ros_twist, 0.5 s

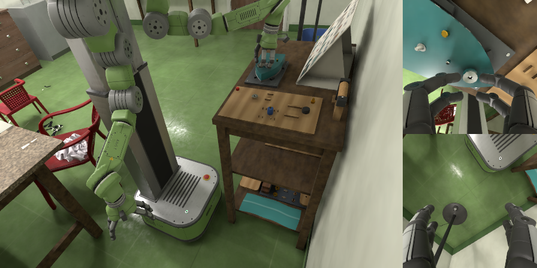R 176 -429 689, 0 0 -100, 60 80 0, 126, tips 18 -74 147, 18 74 147, -18 74 147, -18 -74 147. L 402 350 926, -19 -12 -97, 53 -85 1, 29, tips 18 22 131, 18 -22 131, -18 -19 130, -18 19 130. Base. Camera 692 -651 1483, -42 61 -67, 88 45 -14

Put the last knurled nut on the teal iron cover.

right_twist: {linear: {x: 0.000, y: 0.000, z: 0.000}, angular: {x: 0.00, y: 0.00, z: 0.00}}
right_gripper: {position: 0.126}
right_thumb: {thumb_x: 0.000, thumb_y: 0.000, thumb_z: 0.000}
right_index: {index_x: 0.000, index_y: 0.000, index_z: 0.000}
right_middle: {middle_x: 0.000, middle_y: 0.000, middle_z: 0.000}
right_ring: {ring_x: 0.000, ring_y: 0.000, ring_z: 0.000}
left_twist: {linear: {x: 0.134, y: 0.026, z: 0.044}, angular: {x: 0.02, y: -0.03, z: -0.05}}
left_gripper: {position: 0.030}
left_thumb: {thumb_x: 0.000, thumb_y: 0.000, thumb_z: 0.000}
left_index: {index_x: 0.000, index_y: -0.002, index_z: -0.001}
left_middle: {middle_x: 0.000, middle_y: -0.004, middle_z: 0.000}
left_ring: {ring_x: 0.000, ring_y: 0.003, ring_z: -0.001}
cmd_vel: {linear: {x: 0.000, y: 0.000}, angular: {z: 0.000}}
